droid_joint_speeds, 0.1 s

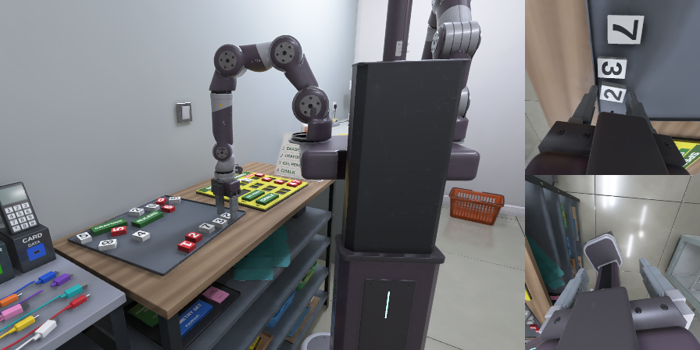R joints 10 -5 29 129 0 27 2, 292 -230 240, 0 0 -100, -21 -98 0, 94. L joints 86 27 55 95 10 2 51, 81 467 31, 1 -1 -100, 54 84 0, 53. Torso joints 825. Base. Camera -842 252 457, 95 9 -30, 9 -100 -2

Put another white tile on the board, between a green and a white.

[-0.01, 0.00, 0.00, 0.00, 0.00, 0.00, 0.01, 0.00, 0.01, 0.01, 0.07, -0.08, 0.03, 0.00, -0.04, 0.43, 0.000, 0.000, 0.000, 0.00]
